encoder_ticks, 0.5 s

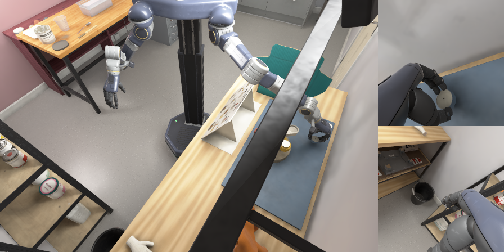R joints 78 43 -66 128 41 -97 19, 406 -280 201, 0 0 -100, 100 0 0, 96, tips 15 -12 123, 21 106 124, 4 106 125, -13 107 122, -28 104 102. L joints 40 84 123 41 -125 -28 21, 377 768 56, 1 -1 -100, -1 -100 1, 32, tips 15 -23 124, 24 -70 125, 6 -69 125, -10 -41 58, -22 -41 53. Torso joints 656. Base. Camera 1098 311 1021, -57 -18 -80, -22 97 -6
2938,2535,1292,3501,2515,942,2269,96,15,-12,123,21,106,124,4,106,125,-13,107,122,-28,104,102,2504,3000,3448,2518,624,1727,2286,32,15,-23,124,24,-70,125,6,-69,125,-10,-41,58,-22,-41,53,656,0,0,2048

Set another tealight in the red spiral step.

2939,2533,1290,3501,2513,944,2267,96,15,-12,123,21,106,124,4,106,125,-13,107,122,-28,104,102,2279,3097,3413,2918,654,1721,2500,17,15,-32,123,23,-65,124,6,-65,124,-11,-43,57,-22,-41,51,657,0,0,2048
